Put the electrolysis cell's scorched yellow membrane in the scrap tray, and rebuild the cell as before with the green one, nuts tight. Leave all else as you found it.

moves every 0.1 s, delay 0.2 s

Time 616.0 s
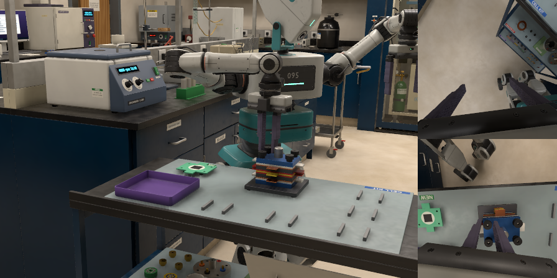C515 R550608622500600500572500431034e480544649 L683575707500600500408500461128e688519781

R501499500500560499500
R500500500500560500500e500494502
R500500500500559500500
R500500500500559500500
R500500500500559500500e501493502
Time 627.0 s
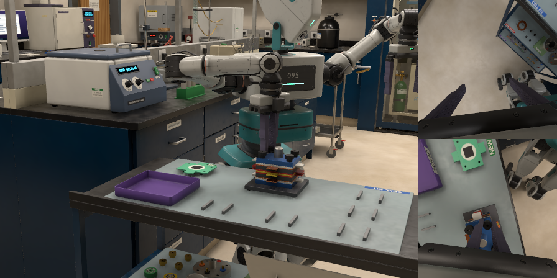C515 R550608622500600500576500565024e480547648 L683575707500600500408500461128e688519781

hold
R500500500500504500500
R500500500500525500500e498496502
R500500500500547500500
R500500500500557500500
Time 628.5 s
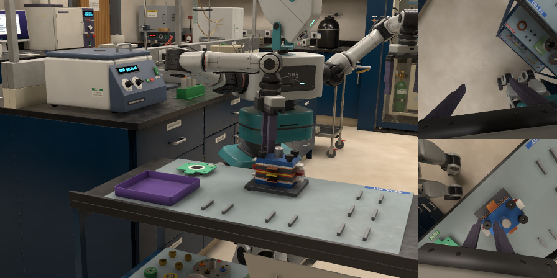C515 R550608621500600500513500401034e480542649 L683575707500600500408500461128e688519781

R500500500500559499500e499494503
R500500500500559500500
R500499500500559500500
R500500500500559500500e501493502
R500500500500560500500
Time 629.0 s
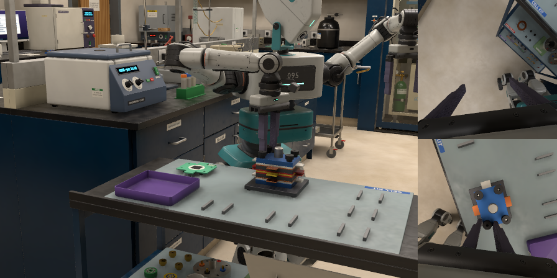C515 R550608622500600500417500445034e480540650 L683575707500600500408500461128e688519781

R500500500500560500500
R500500500500559500500e502493502
R500500501500559500500
R500500500500559500500
R500500500501559500500e502492503
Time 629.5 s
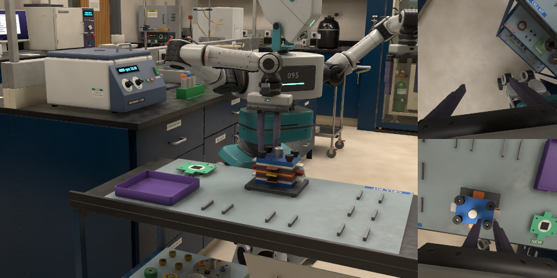C515 R550608621500600500414500551034e481536652 L683575707500600500408500461128e688519781

R500500500500555500480
R500500500500535500500
hold
hold
hold
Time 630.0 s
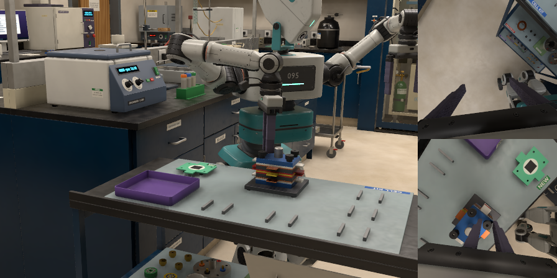C515 R550608621500600500493500600024e482533653 L683575707500600500408500461128e688519781

hold
R500500500500475500500
R500500500500450500500
R500500500500442500500e499505498
R500500500500441500500
R500500500500441500500
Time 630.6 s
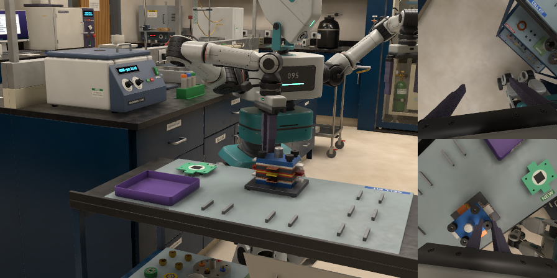C515 R550608622500600500459500591024e481535652 L683575707500600500408500461128e688519781

R500500500500441500500
R500500500500440500500e499505498
R500500500500440500500
R500500500500441500500
R500500500499441500500e499505499
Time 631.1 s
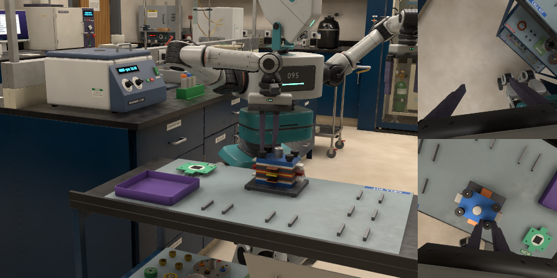C515 R550608622500600500400500503024e481538651 L683575707500600500408500461128e688519781

R500500500499441500500
R500500500500441500500
R500500500500440500500e499504499
R500500500500440500500
R500500500500441500500
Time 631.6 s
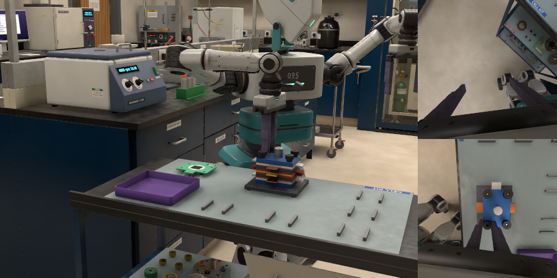C515 R550608622500600500454500411024e480541650 L683575707500600500408500461128e688519781

R500500500500441500500
R500500500500441500500e499504499
R500500500500441500500
R500500500500440500500e499502500
R500500500500440500500
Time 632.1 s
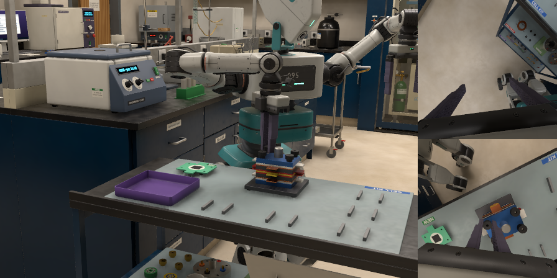C515 R550608622500600500560500420024e480544649 L683575707500600500408500461128e688519781

R500500500500441500500
R500500500500441499500
R500500500500441499500e499502500
R500500500500445500510
R500500500500465499500
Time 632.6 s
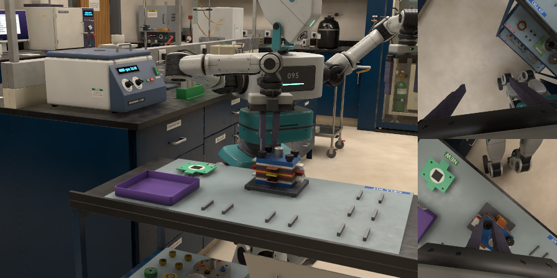C515 R550608622500600500600500508024e480547648 L683575707500600500408500461128e688519781

R500500500500487499500
hold
hold
hold
R500500500500505500500
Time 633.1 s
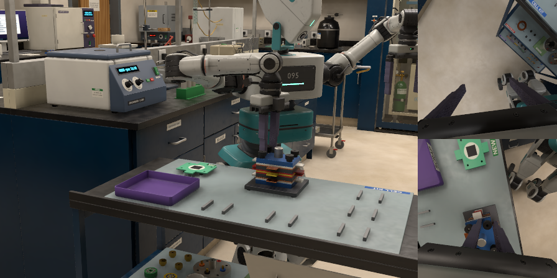C515 R550608622500600500575500567034e480547648 L683575707500600500408500461128e688519781

R500500500500525500500
R500500500500547500500
R500500500500557500500e501494501
R500500500500559500500
R500499501500560500500
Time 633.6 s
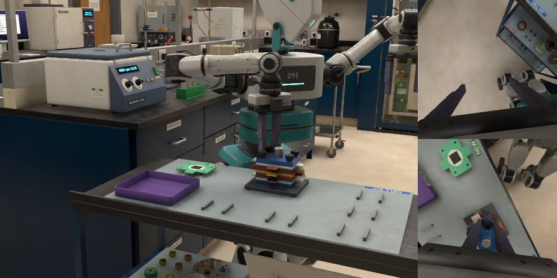C515 R550608621500600500594500535034e480547648 L683575707500600500408500461128e688519781

R500500501501559500500e501495501
R500500500500559500500
R500500499500559500500
R500500500500559499500e499495502
R500500500500560499500
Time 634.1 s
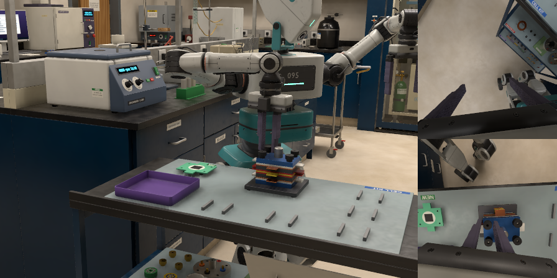C515 R550608622500600500572500431034e480544649 L683575707500600500408500461128e688519781

R500500500500560500500
R500500500500559500500e501494502
R500500500500559500500
R500499500500559500500
R500500500500559500500e501493502
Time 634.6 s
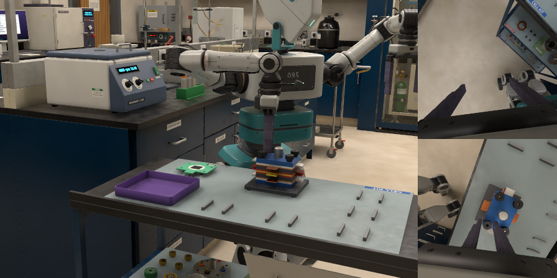C515 R550608622500600500469500405034e480541650 L683575707500600500408500461128e688519781

R500500500500559500500
R500500500500559500500
R500500500500560500500e501493502
R500500500500560500500
R500500500500559500500
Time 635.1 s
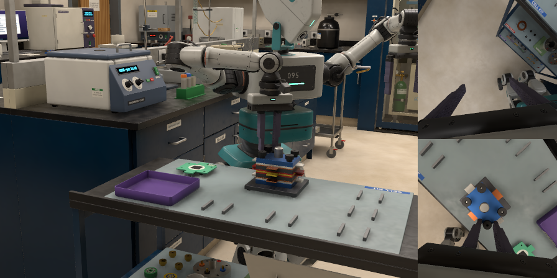C515 R550608622500600500401500486034e481539651 L683575707500600500408500461128e688519781

R500500500500559500500e502493502
R500500500500559500500
R500500500500559500500
R500500500500555500480e502492503
R500500500500535500500
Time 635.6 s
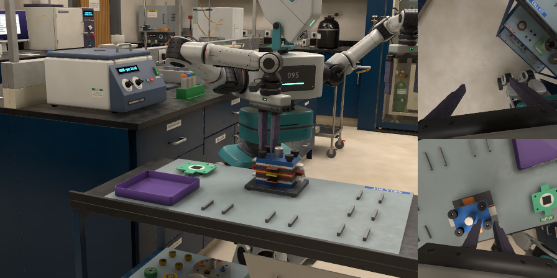C515 R550608622500600500445500583034e481535652 L683575707500600500408500461128e688519781

hold
hold
hold
hold
R500500500500475500500
R500500500500450500500
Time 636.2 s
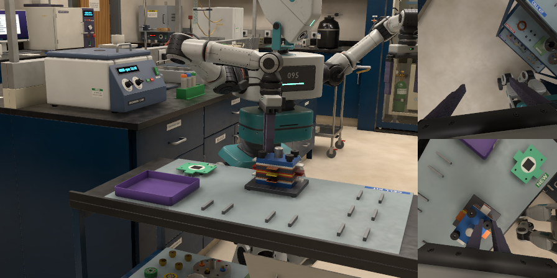C515 R550608622500600500495500600023e482533653 L683575707500600500408500461128e688519781

R500499500500442500500e498506498
R500499500500441500500
R500499500500441500500
R500499500500441500500
R500499500500441500500e499504499
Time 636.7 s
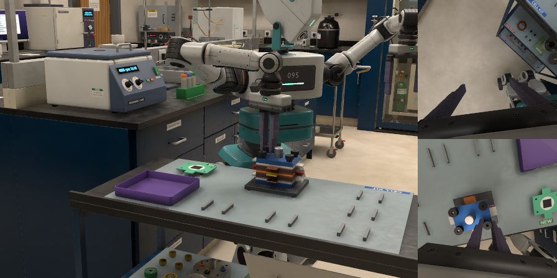C515 R550608621500600500424500565023e481536652 L683575707500600500408500461128e688519781

R500499501500440500500
R500498501500440500500
R500498501500441500500
R500498500500441500500e499503499
R500498500500441500500
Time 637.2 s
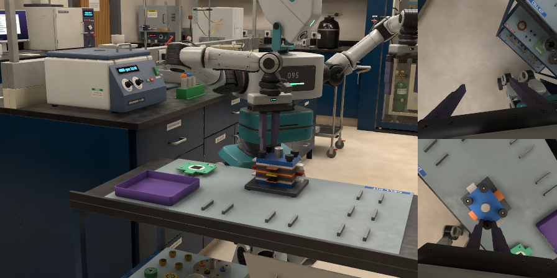C515 R550608621500600500409500459023e480540650 L683575707500600500408500461128e688519781

R500498500500441500500
R500498500500440500500e499504499
R500497500499440500500
R500497500500441500500
R500497500500441500500e499503500
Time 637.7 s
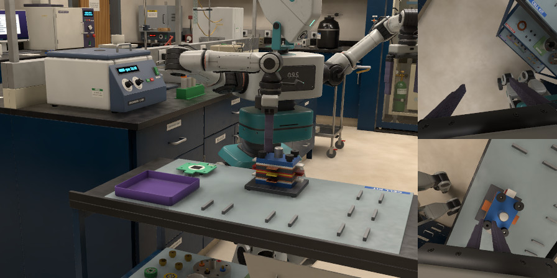C515 R550608622500600501497501400023e480542649 L683575707500600500408500461128e688519781

R500497500500441499500
R500497500500441500500
R500497500499440500500e500502499
R499499501500440500500
R499500500500441500500
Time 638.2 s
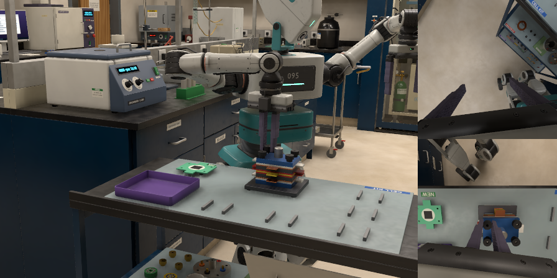C515 R550607621500600500588500453023e480545649 L683575707500600500408500461128e688519781

R500500500500441500500e500504499
R500500500500445500500
R500500501500465500500
hold
R500500500
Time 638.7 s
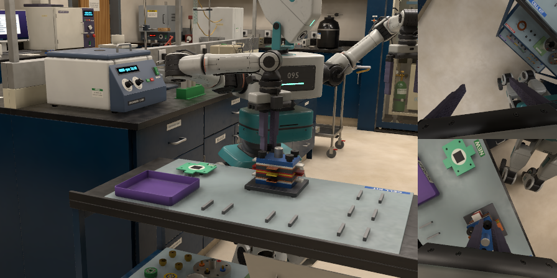C515 R550606621500600500582499558023e480547648 L683575707500600500408500461128e688519781

hold
R500499500
R500491500500504500500
R498483502500511500500
R492482509500527500500
R484486517500542500500e484493512
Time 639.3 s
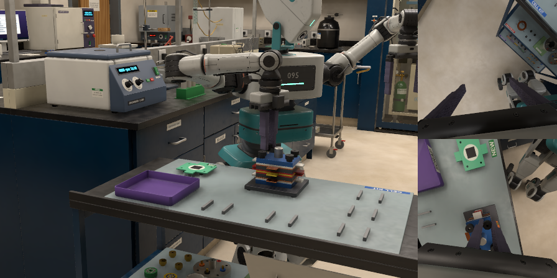C515 R550605622500600500576499564023e480547648 L683575707500600500408500461128e688519781

R477494523501551500500e477495517
R474502526501556500500
R474509527501558500500
R474514527501558501500
R477519524501558500500
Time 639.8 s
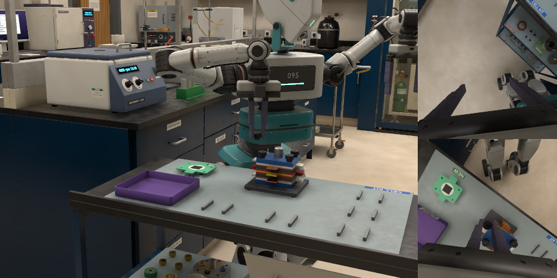C515 R541600631501600500600499492023e470545656 L683575707500600500408500461128e688519781

R480525521501558500500
R484531517501558500500e482514517
R487534513501558500500
R492535509500557500500
R495536506500554500500
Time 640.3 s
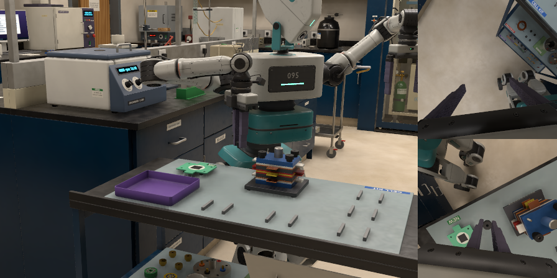C515 R529612644500600500538500408023e458553666 L683575707500600500408500461128e688519781

R497530503500542500500
R499523501500528500500
R500517500500514500500
R500513500
R500508500
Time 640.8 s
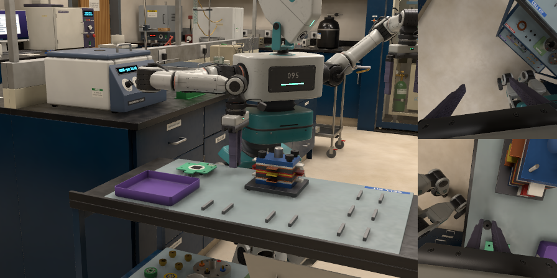C515 R526629647500600500455500411023e454559669 L683575707500600500408500461128e688519781

hold
hold
R500501500500500500510
hold
hold
hold
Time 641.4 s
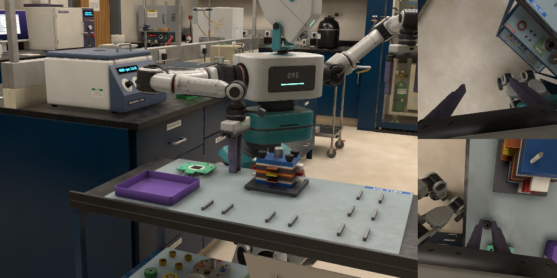C515 R526633647500600500452500412023e455560669 L683575707500600500408500461128e688519781

R500498500
R500491499
R500481499500503500503
R502469498500519500500
R504461495500537500500e504487496
